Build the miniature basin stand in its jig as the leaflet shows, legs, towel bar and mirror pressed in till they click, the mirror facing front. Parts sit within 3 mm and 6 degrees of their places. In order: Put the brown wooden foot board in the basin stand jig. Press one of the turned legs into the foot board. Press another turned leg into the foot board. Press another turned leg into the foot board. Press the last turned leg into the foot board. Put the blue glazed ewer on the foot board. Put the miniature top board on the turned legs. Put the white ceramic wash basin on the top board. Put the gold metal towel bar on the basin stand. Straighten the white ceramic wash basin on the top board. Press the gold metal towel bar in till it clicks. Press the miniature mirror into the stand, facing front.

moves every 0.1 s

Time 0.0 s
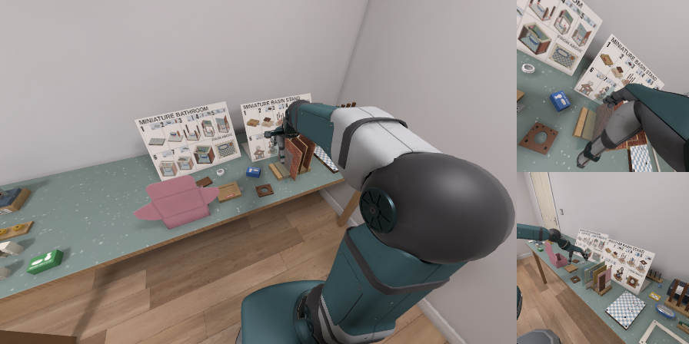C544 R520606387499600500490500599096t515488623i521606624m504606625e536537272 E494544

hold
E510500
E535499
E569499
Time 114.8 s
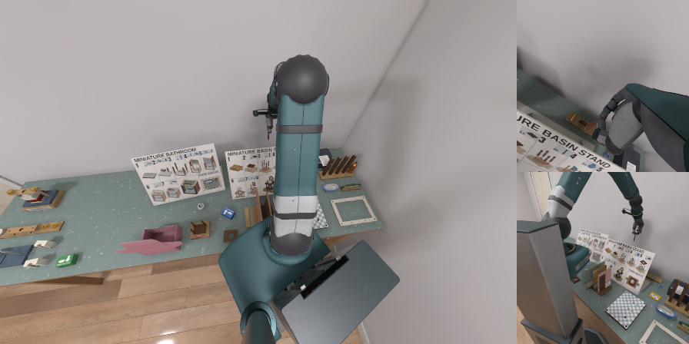C556 R510655414501597477497523597000t518536606i519555608m506545563e518547327 E468556

R445490481502489501500
R446492479502489501500
R447494476503489501500
R448497474503489501500
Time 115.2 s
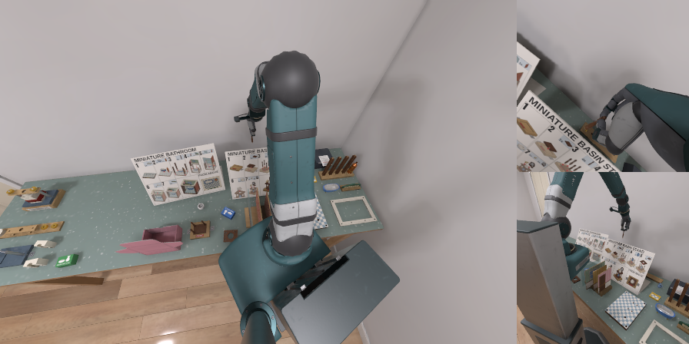C556 R489652405503598482481518596000t518536606i519555608m506545563e511542319 E468556

R450501470503489501500
R453506466502489501500
R456510463503489501500
R460514460503489502500
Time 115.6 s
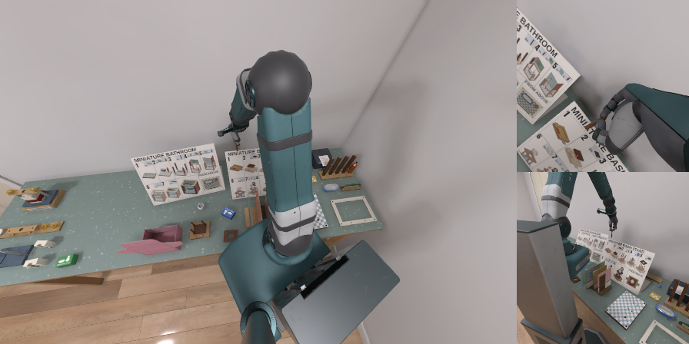C556 R470655391505599487465513593000t518536606i519555608m506545563e506540313 E468556

R464519458503489502500
R468522456502489502500
R472524456502490502500
R474526455502490502500
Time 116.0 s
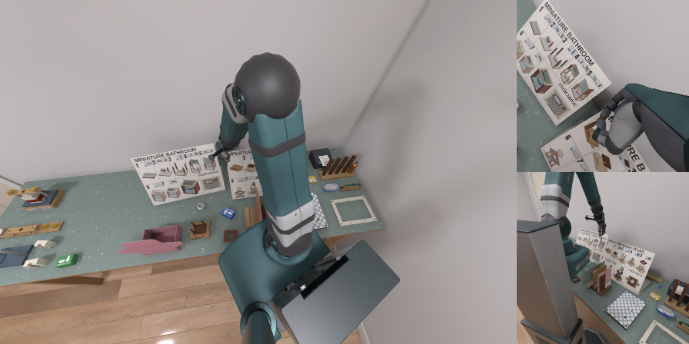C556 R458664374504600492451509586000t518537606i519555608m506545563e501539309 E468556

R475527455502489502500
R476527454502489502500
R476527454502489502500
R476527454501488502500
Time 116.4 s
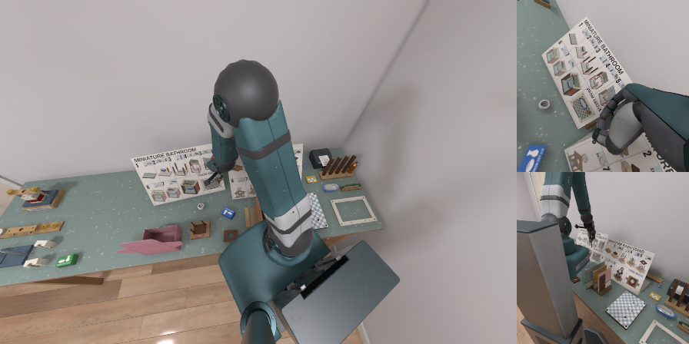C556 R449676355503600496437505577000t518537606i519555608m506545563e493541309 E468556

R476528454501487502500
R476528454502487503500
R477527454502487503500
R477527453501487503500
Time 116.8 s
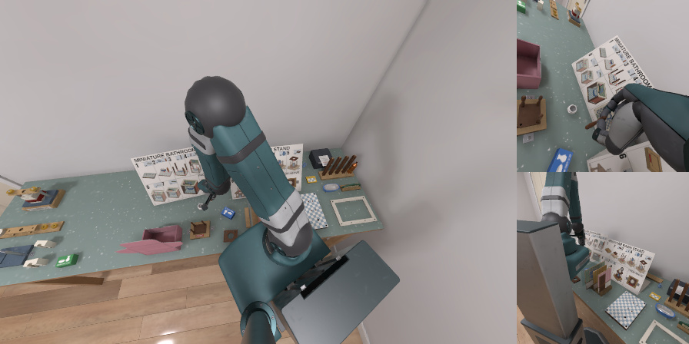C556 R440687337500600499423501564000t518537606i519555608m506545563e481547310 E468556

R476527454501486503500
R476528454501486503500
R478531456501487503500
R480536461500488503500
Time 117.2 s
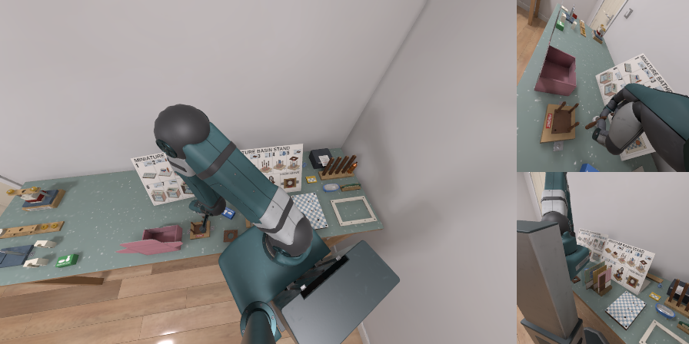C556 R431700320497600501412497547000t518537606i519555608m506545563e464558308 E468556

R484541470500491502500
R489544479500494501500
R494538488500497501500
R498527495
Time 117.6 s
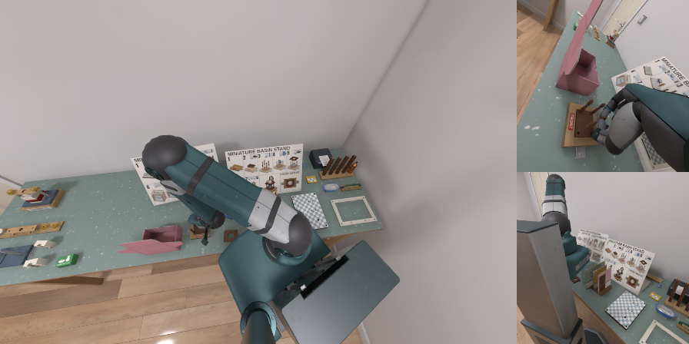C556 R427716312495600500409496540000t518537606i519555608m506545563e450576307 E468556

R500513498
R500504499
hold
R500500500500500500500
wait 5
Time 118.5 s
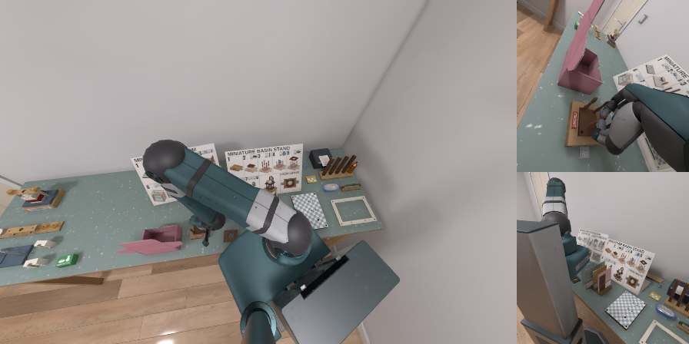C556 R427718312495600500409495540000t518537606i519555608m506545563e447579308 E468556

R501500499500499499500
R502501499499499497500
R502503499
R501505500
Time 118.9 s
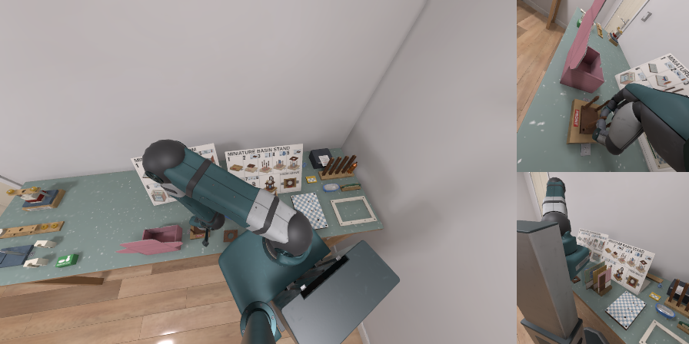C556 R427719312498600500408498540000t518537606i519555608m506545563e447579308 E468556

R501504500500500499500t502506498i502493496
hold
hold
hold
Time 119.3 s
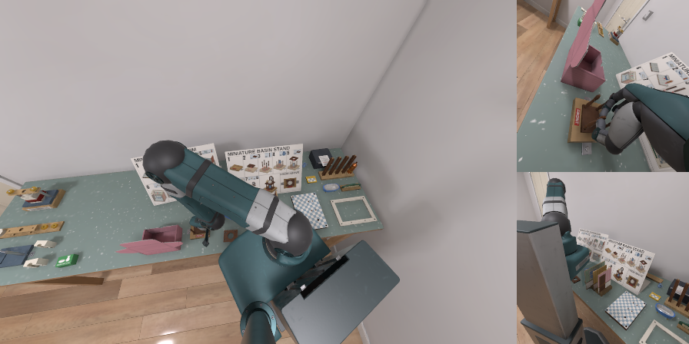C556 R428720312499600499408499540000t519537606i520555608m506545563e447580308 E468556

hold
hold
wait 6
R500500500501499500500
hold
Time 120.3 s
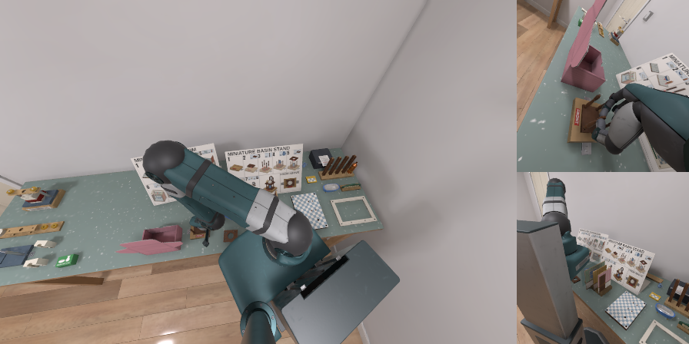C556 R428720312499600500408499539000t519537606i520555608m506545563e447580308 E468556

hold
hold
R500500500501499500500
hold
hold
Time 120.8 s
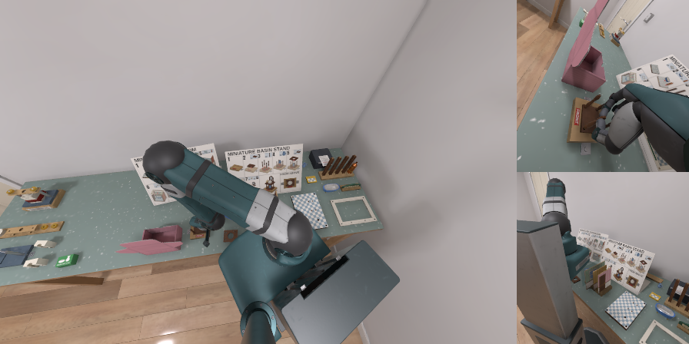C556 R427720312499600501407498538000t519537606i520555608m506545563e447580308 E468556

hold
R500500501501499500500
hold
R500501500
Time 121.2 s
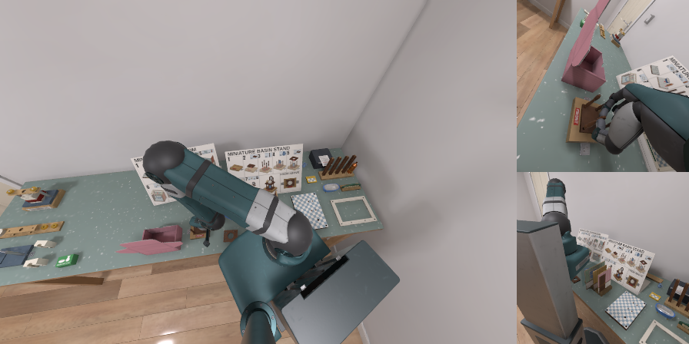C556 R427720312499600502407498537000t519537606i520555608m506545563e447580308 E468556

R501502500
R501504500
R500505500
hold
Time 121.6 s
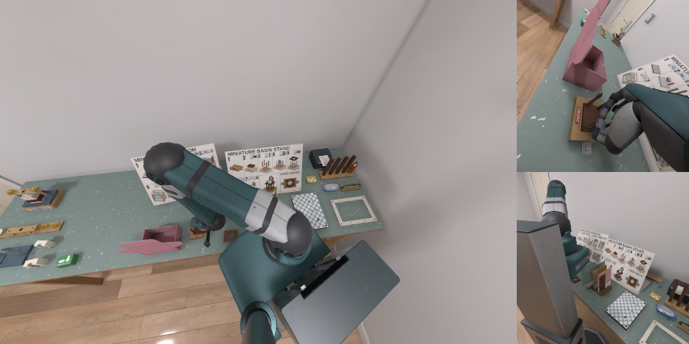C556 R428722312499600502407498537000t519537606i520555608m506545563e446582308 E468556

R500501500
hold
hold
R500503500t502507497i500490494
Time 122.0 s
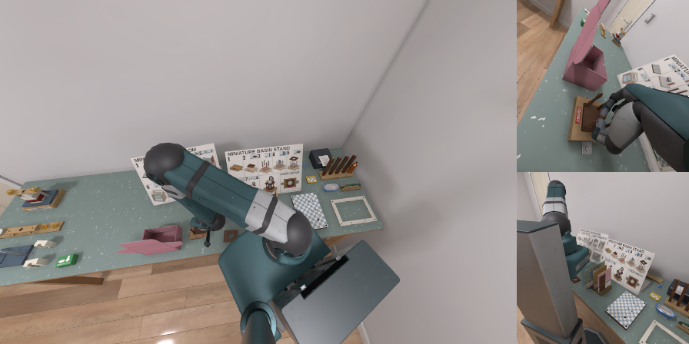C556 R428722312499600502407498537000t519537606i520555608m506545563e446582308 E468556

R501506500t503514493i502485489m500500501
R501507500t503518490i504483487
R502508500i504483488
Rm500500499
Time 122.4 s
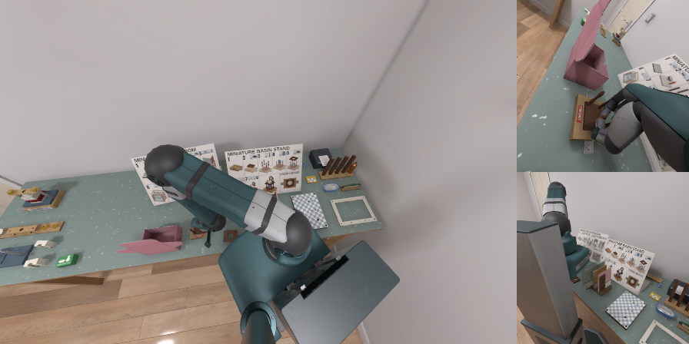C556 R428724312498600502407498537000t520536606i519554606m506545564e445584309 E468556

hold
hold
R500503500
R500501500t502514493i503487493
R500501500t500505498i501495498
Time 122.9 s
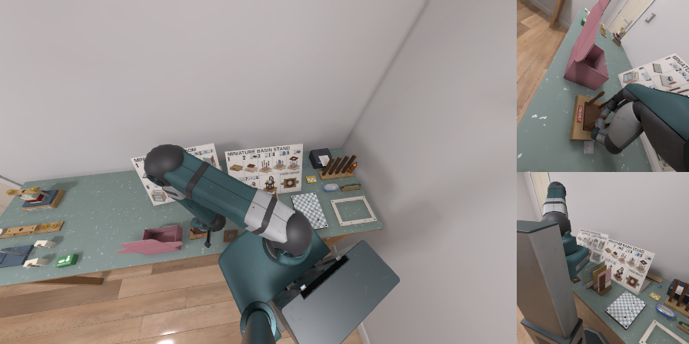C556 R428723312499600502407498537000t520536606i519554607m506545563e446584308 E468556

Rt500499500i500501500
Rt500496501i500503499
Rt500496501i499504500
hold
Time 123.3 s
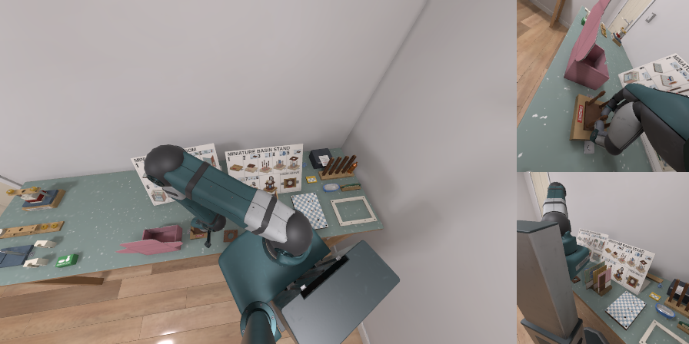C556 R428724312499600502407498537003t519533607i519557606m506545563e445584308 E468556

Rt500500499i500501500
Ri500502500m500499502
R500498500t499498500i499505501m500499506
R500491500t499497500i499505501
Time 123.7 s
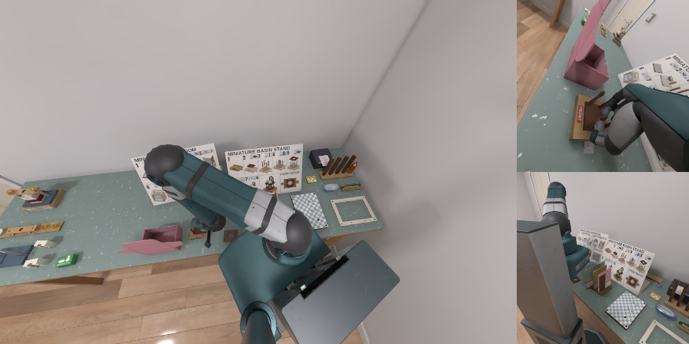C556 R428723312499600502407498537006t519532606i518562607m506544567e446584308 E468556

R500484500t498497500i499504501m500500506
R500482500m500500506
R500484500
R500491500
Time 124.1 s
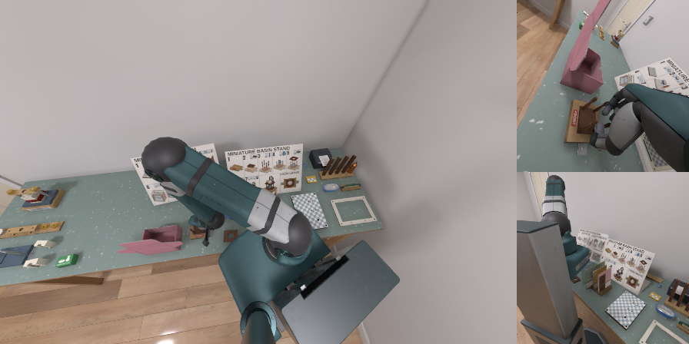C556 R428716312498600502407498537009t517530606i518564608m506543573e449577307 E468556

Rm500500501
hold
Rm500500501
Rt499495501i499505500
R499498501497503499500
R497496501494507499500t500496500
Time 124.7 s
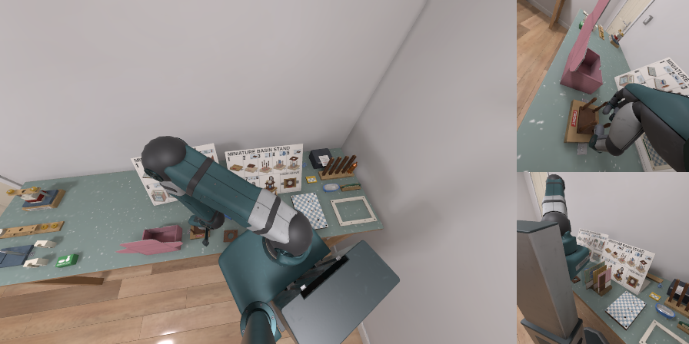C556 R428716312499600500408499538015t517526607i517568608m506543574e449575307 E468556

R495493500491511498500
R495492500489513498500
R494492500489514498500
R494492501489515497500
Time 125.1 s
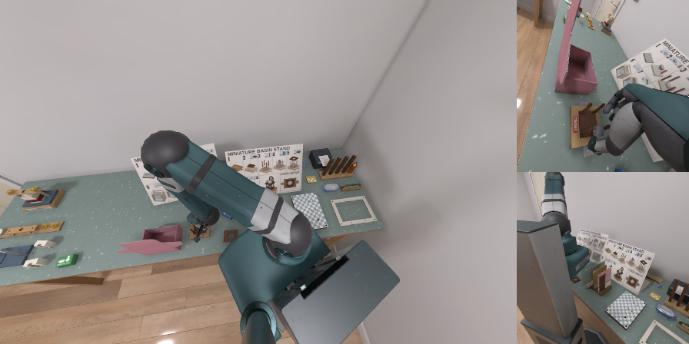C556 R425713311500599486416508554017t517525606i517569608m506543574e452571306 E468556

R494491501489516497500
R494491500489516497500
R495492500490516497500
R494492500490516497500
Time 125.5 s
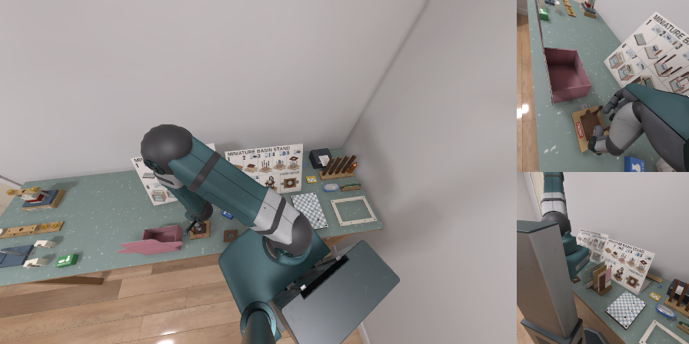C556 R423710311500596472429520568017t517525606i517569608m506543574e455566305 E468556

R495492500490516497500
R495491500491516496500
R495491500491516496500
R494491500491516496500
